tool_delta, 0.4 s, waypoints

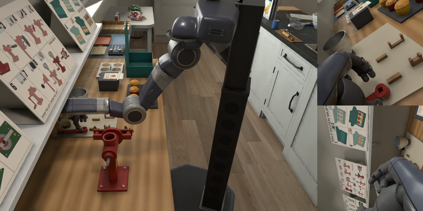R 104 396 1329, -35 -48 -80, -90 41 15, 29, tips 15 16 124, 15 77 125, 7 43 74, -10 40 66, -21 39 60. L -333 718 956, 13 98 15, -2 15 -99, 40, tips 15 -19 124, 23 -75 125, 6 -74 125, -10 -40 66, -22 -39 60. Base. Camera 781, 1 54 84, 100 -2 0

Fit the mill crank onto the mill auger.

R500500500500500500499t500499500i500500500m500500499r500500499l500500500 L501501532500499500500t500499500i500501500m500500500r500500500l500500500 B500500500
